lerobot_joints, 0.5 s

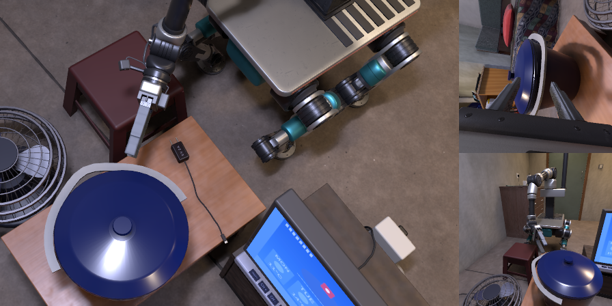R joints 13 98 6 69 -55 -59 95, 687 82 442, 76 56 -32, -24 -22 -95, 70. Torso joints 18. Camera 1047 581 1892, -35 -23 -91, -78 61 15
{"j1.pos": 13.5, "j2.pos": 98.4, "j3.pos": 6.0, "j4.pos": 68.9, "j5.pos": -54.5, "j6.pos": -59.0, "j7.pos": 95.1, "grip.pos": 55, "t1.pos": 17.7}

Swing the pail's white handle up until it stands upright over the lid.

{"j1.pos": 10.6, "j2.pos": 101.9, "j3.pos": 7.1, "j4.pos": 60.1, "j5.pos": -54.6, "j6.pos": -54.6, "j7.pos": 98.5, "grip.pos": 55, "t1.pos": 17.7}
